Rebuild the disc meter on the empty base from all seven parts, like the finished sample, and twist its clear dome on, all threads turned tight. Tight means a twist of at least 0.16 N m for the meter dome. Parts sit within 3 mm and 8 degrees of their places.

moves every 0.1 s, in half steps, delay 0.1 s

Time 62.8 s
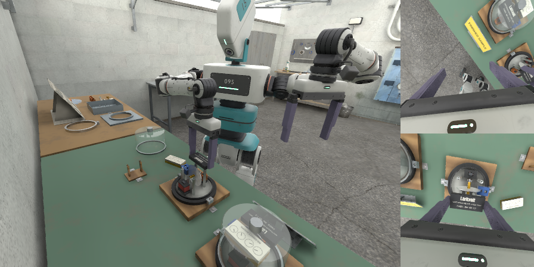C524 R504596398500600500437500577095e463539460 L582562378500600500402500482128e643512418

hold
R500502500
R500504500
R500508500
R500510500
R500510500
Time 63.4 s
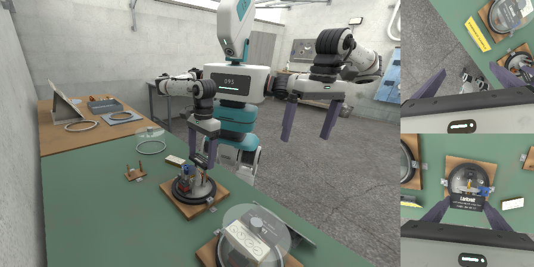C524 R504597398500600500437500577095e463539460 L582562378500600500402500482128e643512418

R500510500
R500510500
R500512500
R500512500
hold
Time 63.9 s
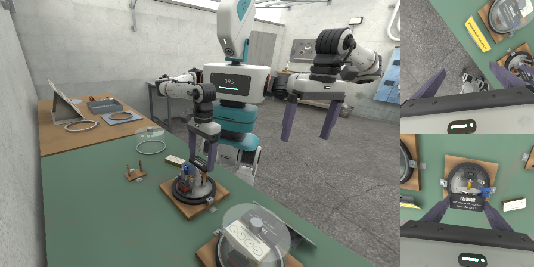C524 R504601398500600500437500577095e463541460 L582562378500600500402500482128e643512418

hold
R500500500500500500515
hold
hold
hold
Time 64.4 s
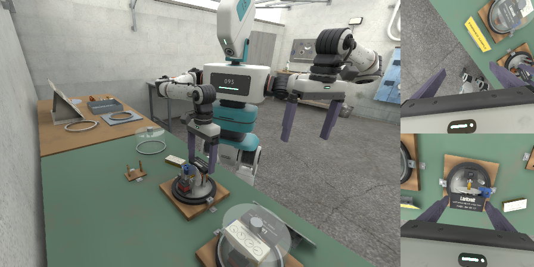C524 R504601398500600500437500577110e463541460 L582562378500600500402500482128e643512418

hold
R501488502
R500470503500500500518
R491454515500498500500
R479448531500494500500
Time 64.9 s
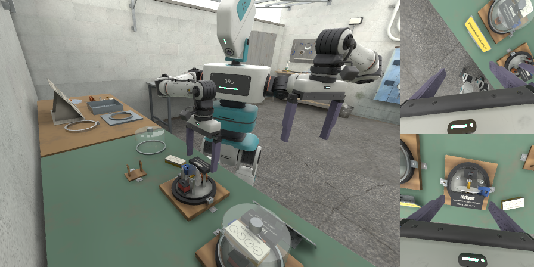C524 R504597398500600500437500577128e463540460 L582562378500600500402500482128e643512418

R461462558500486500500
R448486580502480499500e417500549
R440502589502480499500e411506561 Le499504498
R441508591502480499500
R444524588503480500500
